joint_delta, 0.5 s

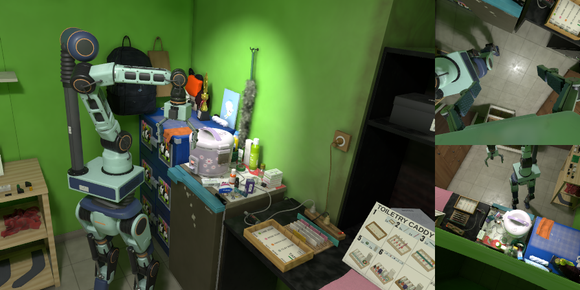R joints 9 -32 -60 109 -28 89 -63, -6 -323 393, 0 0 -100, 0 -100 0, 138. Torso joints 442. Base. Camera -1142 -865 920, 88 28 -38, 33 -94 8

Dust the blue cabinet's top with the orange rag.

R500500502500500500501500 B525526459
